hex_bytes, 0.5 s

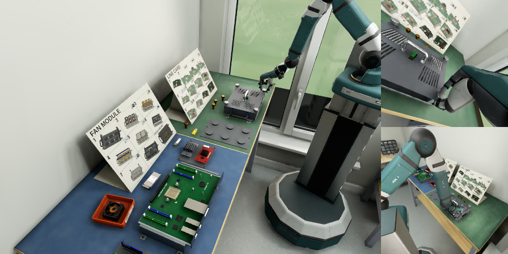R 450 762 1341, 1 100 0, -76 0 65, 11, tips 17 28 124, 15 64 126, 7 45 63. Base. Camera 832, 0 62 79, 100 0 0

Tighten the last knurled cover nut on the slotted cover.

800800800800800800CBB7F17B68017FD8568027F47FA84E800800800
